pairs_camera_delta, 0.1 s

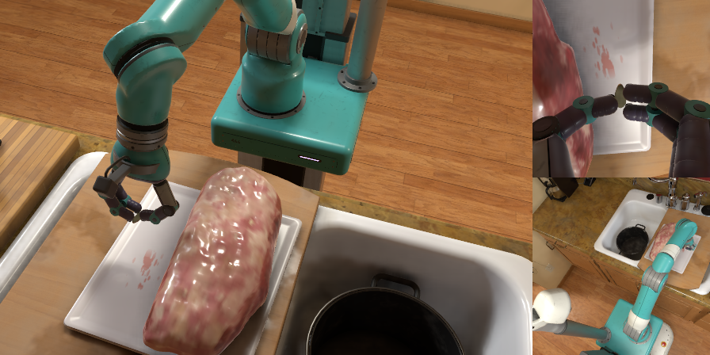R -170 54 740, -17 80 58, -94 -31 15, 3, tips 0 -10 108, 10 8 109, -10 7 109. Camera 1609, 5 -68 -73

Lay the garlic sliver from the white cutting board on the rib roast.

position x=+23 y=-28 z=-23 rotation rx=-5.7 ry=-3.0 rz=+1.7 grip=-3 thumb thumb_x=+0 thumb_y=+3 thumb_z=-2 index index_x=+0 index_y=-3 index_z=-1 middle middle_x=+0 middle_y=-3 middle_z=-1
